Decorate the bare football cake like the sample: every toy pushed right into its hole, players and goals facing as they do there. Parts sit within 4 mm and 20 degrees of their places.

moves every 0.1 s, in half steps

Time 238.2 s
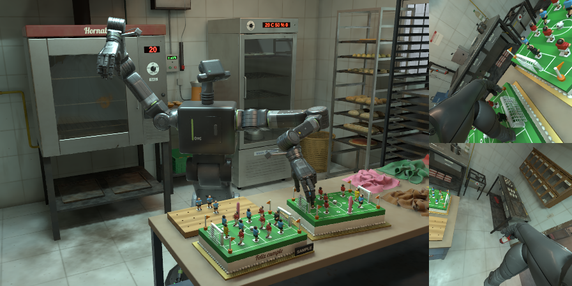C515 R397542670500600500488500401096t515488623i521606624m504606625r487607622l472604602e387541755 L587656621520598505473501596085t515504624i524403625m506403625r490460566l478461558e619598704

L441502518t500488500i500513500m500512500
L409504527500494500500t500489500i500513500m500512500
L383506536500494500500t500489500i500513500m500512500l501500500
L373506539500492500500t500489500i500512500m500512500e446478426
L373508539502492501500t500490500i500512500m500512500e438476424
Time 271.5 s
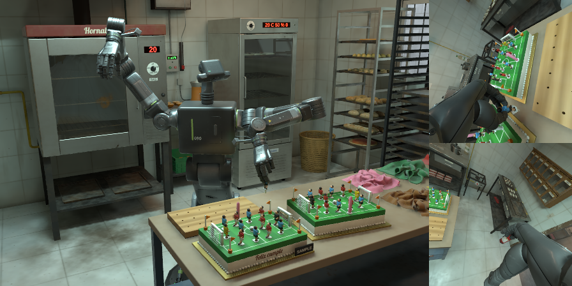C515 R397542670500600500488500401096t515488623i521606624m504606625r487607622l472604602e387541755 L555646637532594492524500597007t515466624i525445626m506443625r490458556l478459551e615588701

L645478501501552498500
L645480501501552498500
L644488499501554498500
L644492499500554500500
L644500499500554500500
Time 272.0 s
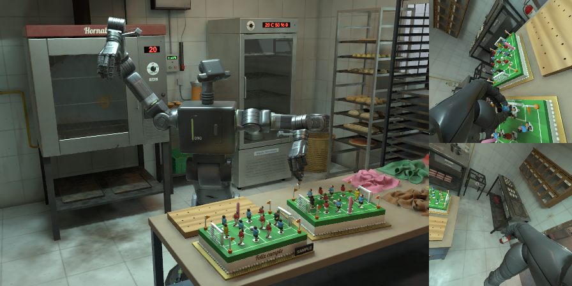C515 R397542670500600500488500401096t515488623i521606624m504606625r487607622l472604602e387541755 L590642637525595480562500578007t515466624i525445626m506443625r490458556l478459551e628611731

L642506498498554499500e500532529
L640514497499554497500
L636520497499552497500
L622524499501548498500
L603526498501540498500t504482494r500499500l500499500
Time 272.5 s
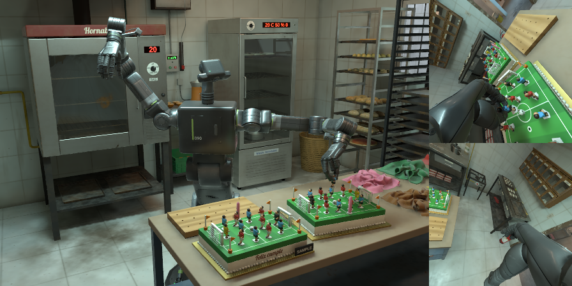C515 R398542670500600500488500401096t515488623i521606624m504606625r487607622l472604602e387541755 L623646636514595471589501545007t515466624i525445626m506443625r490458556l478459551e628612732

L574526498499528497500
L546524497499518497500
L520524499
L506520499
L500516500
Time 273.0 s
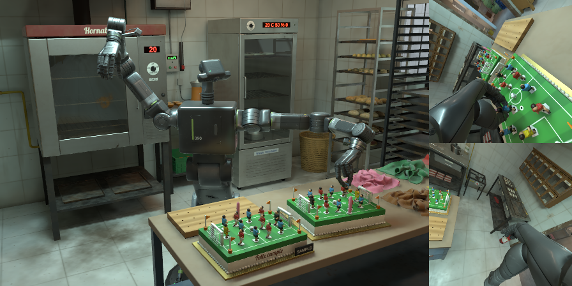C515 R397542670500600500488500401096t515488623i521606624m504606625r487607622l472604602e387541755 L634652636510595469595500532007t515466624i525445626m506444625r490457556l478458551e627608727

L498508499
hold
hold
hold
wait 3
Li496511496
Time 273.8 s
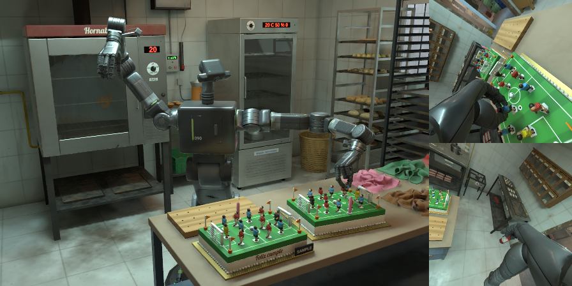C515 R397542670500600500488500401096t515488623i521606624m504606625r487607622l472604602e387541755 L634654636511595469595500532007t515466624i525445626m506444625r490457556l478458551e627608727

L494498498500502500500
hold
hold
hold
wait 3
L493502500504502498500
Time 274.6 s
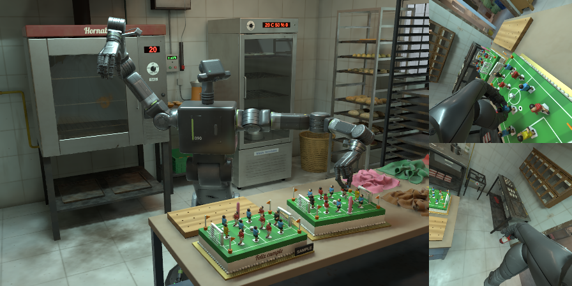C515 R397542670500600500488500401096t515488623i521606624m504606625r487607622l472604602e387541755 L633654636510595469595500531007t515466624i523445626m506444625r490457556l478458551e627608727

L488506499505504496500
L488508499505504496500
L494508498t502483494m500507496
L496508495
L497508493
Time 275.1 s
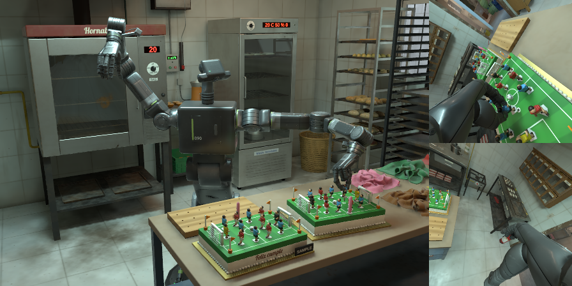C515 R397542670500600500488500401096t515488623i521606624m504606625r487607622l472604602e387541755 L632656636511595471596497529007t515466624i523445626m507444625r490457556l478458551e627607725

L496508492
L496510492
L496512495
L498514499
L499516502
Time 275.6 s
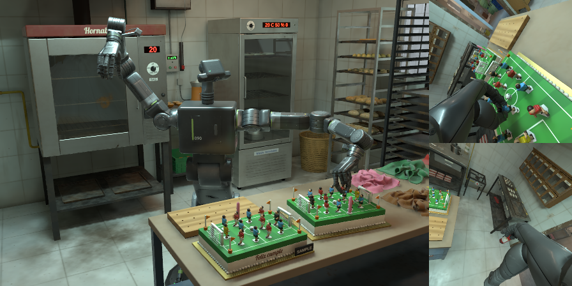C515 R397542670500600500488500401096t515488623i521606624m504606625r487607622l472604602e387541755 L632659635511595472596497529007t515466624i523445626m507444625r490457556l478458551e627606724

L499518502
L497514501
L498512499
hold
hold
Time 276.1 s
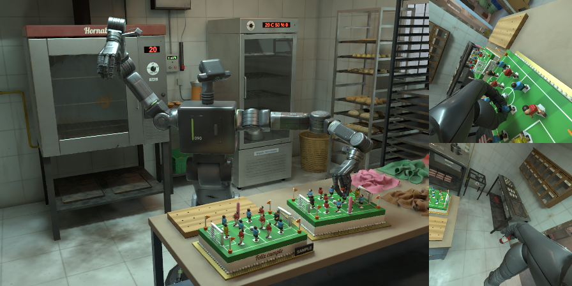C515 R397542670500600500488500401096t515488623i521606624m504606625r487607622l472604602e387541755 L632662635511595471596497529007t515466624i523445626m507444625r490457556l478458551e626607724

hold
L498498499t501491498i499506498m499503499
L497496501t499500500i500501500m500501500
L497494501t500501500i500499500m500499500
Lt500501500i500498500m500498500
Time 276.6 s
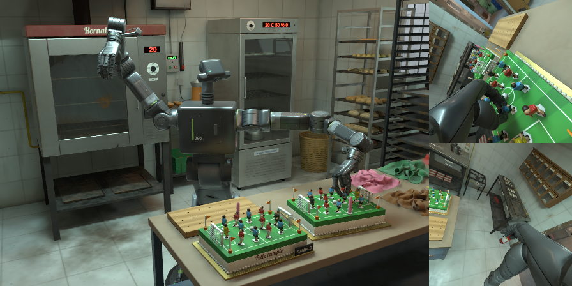C515 R398542670500600500488500401096t515488623i521606624m504606625r487607622l472604602e387541755 L632662635511595471596497529010t515469625i523444626m507443625r490457556l478458551e627607724

Lt500501500i500498500m500497500
Lt500502500i499497500m500497500
L498492499t500508500i500488500m500491500r500500503l501502502
L498484499t501513500i500486500m500486500r500501504l500501503
L498470499t501516500i500485499m500483500r500502507l501502505
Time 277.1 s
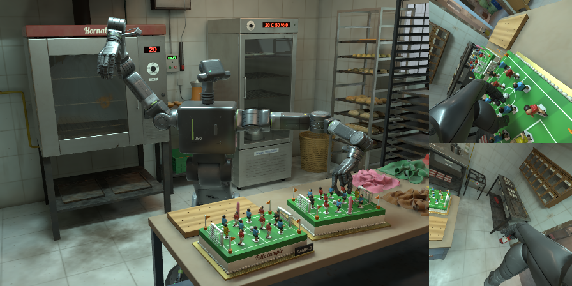C515 R397542670500600500488500401096t515488623i521606624m504606625r487607622l472604602e387541755 L632660635511595471596497529033t515478625i523431626m507431625r490458559l478459554e627607724

L498456499t500517500i501483499m500482500
L498444499t500511500i501487499r500499503
L497438501t500505500r500500502l500500502
L498434506500490500500r500500502
L501428513502476501500l500500502
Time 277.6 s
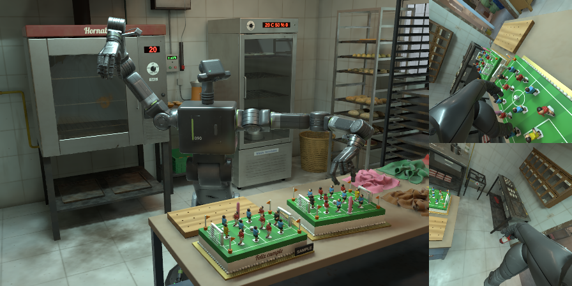C515 R397542670500600500488500401096t515488623i521606624m504606625r487607622l472604602e387541755 L632647636512595472594497533060t515491625i524416625m507416625r490459565l478460558e627606725

L506428526503454502500
L512426535505436503500r500501501
L514430543505424503500
L514430543504420505500l501501501
L512436542503420507500
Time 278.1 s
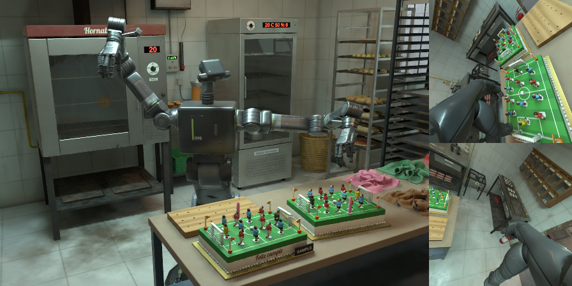C515 R398542670500600500488500401096t515488623i521606624m504606625r487607622l472604602e387541755 L636630646522596484563498578060t515491625i524416625m507416625r490460566l479461559e628614736

L513442541503422507500
L514452539503422507500
L516460540501422506500e499514516
L516470540501422506500e498516513
L515480542500426507500e498514513
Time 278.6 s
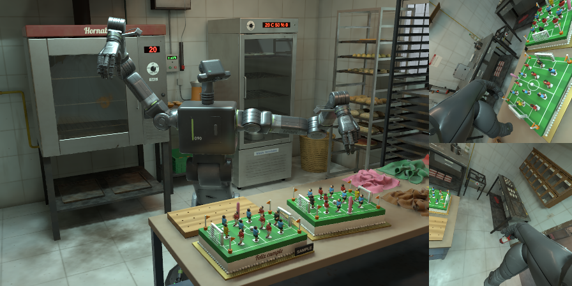C515 R398542670500600500488500401096t515488623i521606624m504606625r487607622l472604602e387541755 L640620657522598500503500600060t515491625i524416625m507416625r490460566l479461560e628618742

L512496532499440504500e498512513
L507512522501458503500
L502514508502478501500
L499506502
L497498498500500500500
hold
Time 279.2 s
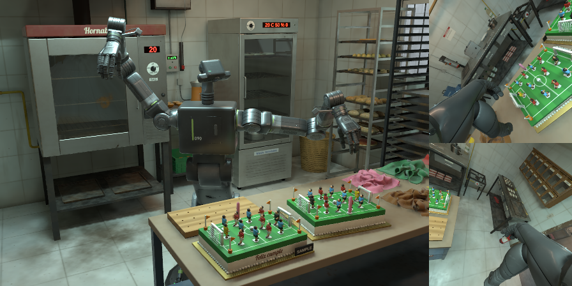C515 R398542670500600500488500401096t515488623i521606624m504606625r487607622l472604602e387541755 L642622661519598504478500597060t515491625i524416625m507416625r490460566l479461560e627620744

L497498498
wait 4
L498498496
hold
hold
hold
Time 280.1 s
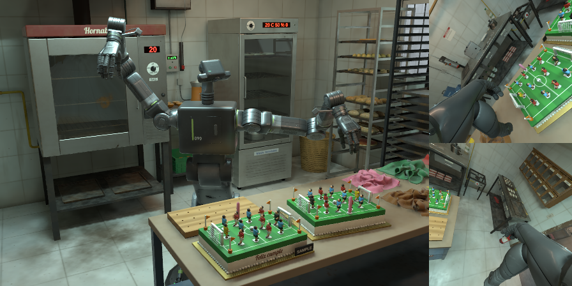C515 R398542670500600500488500401096t515488623i521606624m504606625r487607622l472604602e387541755 L642622661519598504478500598060t515491625i524416625m507416625r490460566l479461560e627620744

L497498498
hold
hold
hold
hold
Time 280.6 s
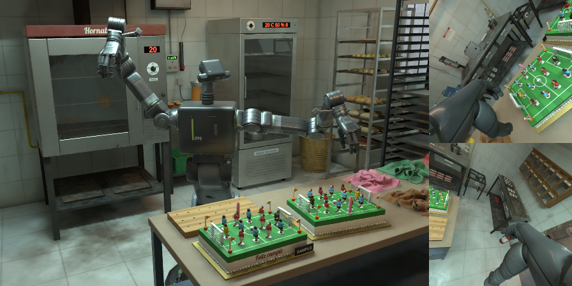C515 R398542670500600500488500401096t515488623i521606624m504606625r487607622l472604602e387541755 L642622661519598504478500598060t515491625i524416625m507416625r490460566l479461560e627620744

done
